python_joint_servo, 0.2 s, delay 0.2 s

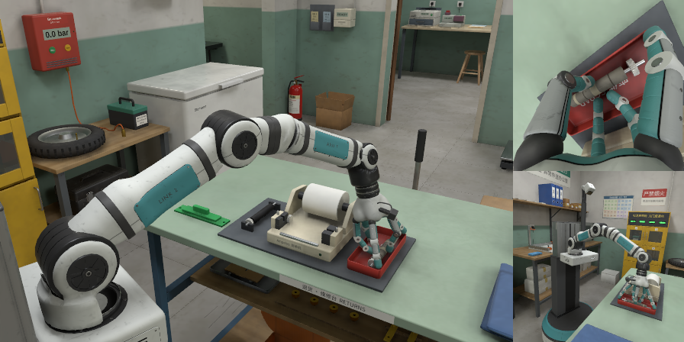R joints 3 59 55 -18 61 -102, 790 -106 37, 8 -28 -96, -29 91 -29, 29, tips 0 -23 147, 93 -30 143, 13 17 147, -13 17 146, -98 -32 141. Torso joints 596. Camera -114 -732 711, 57 72 -39, 78 -62 -2
arm.servo_j([0.052, 1.031, 0.964, -0.321, 1.063, -1.786])
arm.gripper.move(0.029)
arm.move_thumb(0.000, -0.023, 0.147)
arm.move_index(0.093, -0.030, 0.143)
arm.move_middle(0.013, 0.017, 0.147)
arm.move_ring(-0.013, 0.017, 0.146)
arm.move_little(-0.098, -0.032, 0.141)
torso.move(0.596)

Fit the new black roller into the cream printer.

arm.servo_j([0.080, 0.844, 1.185, -0.212, 0.800, -1.833])
arm.gripper.move(0.033)
arm.move_thumb(0.000, -0.026, 0.147)
arm.move_index(0.109, -0.036, 0.132)
arm.move_middle(0.015, 0.021, 0.147)
arm.move_ring(-0.015, 0.021, 0.147)
arm.move_little(-0.110, -0.036, 0.131)
